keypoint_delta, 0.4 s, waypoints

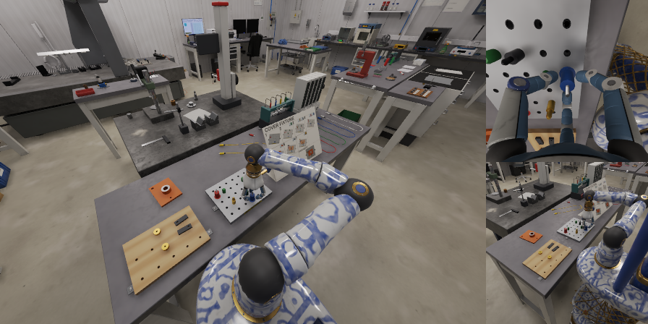R 43 629 449, 0 100 0, 15 0 -99, 33, tips 0 -25 146, 21 12 146, -22 13 146. Base. Camera 684, 0 68 73, 100 0 0

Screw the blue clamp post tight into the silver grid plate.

R500499499462501483539501519t500500500i500500500m500500500 B500500500
